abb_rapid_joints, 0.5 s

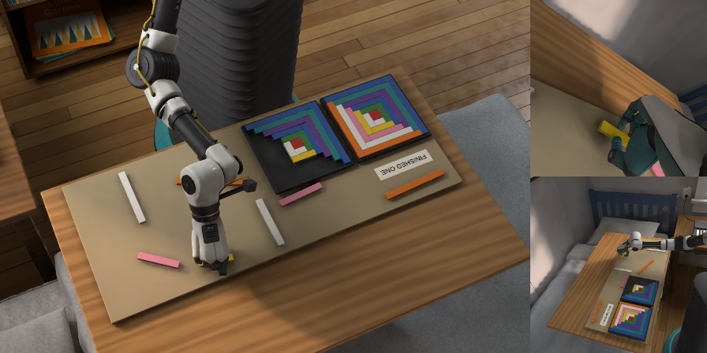R joints 16 46 71 26 -57 31, 472 -622 21, 0 0 -100, 78 -62 0, 4, tips 18 32 107, 18 59 108, 6 43 64, -10 42 57, -21 40 52. Torso joints 347. Base. Camera 936 -1134 1563, -29 42 -86, 78 63 4
MoveAbsJ [15.7,45.6,71.4,25.8,-57.5,30.5], vmax, fine, tool0;
g_MoveTo 3.9;
Set_thumb [17.6,32.4,106.7];
Set_index [18.1,59.4,108.4];
Set_middle [6.2,43.3,64.4];
Set_ring [-9.6,41.6,56.8];
Set_little [-21.4,40.3,52.0];
Set_torso [346.9];
Set_base [0.0,0.0,0.0];

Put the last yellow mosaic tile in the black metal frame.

MoveAbsJ [2.8,55.1,89.9,40.2,-56.3,24.2], vmax, fine, tool0;
g_MoveTo 0.0;
Set_thumb [17.8,38.2,104.3];
Set_index [19.1,52.4,104.9];
Set_middle [6.2,44.3,63.4];
Set_ring [-10.6,42.6,55.8];
Set_little [-21.1,40.5,51.9];
Set_base [0.1,0.1,0.0];
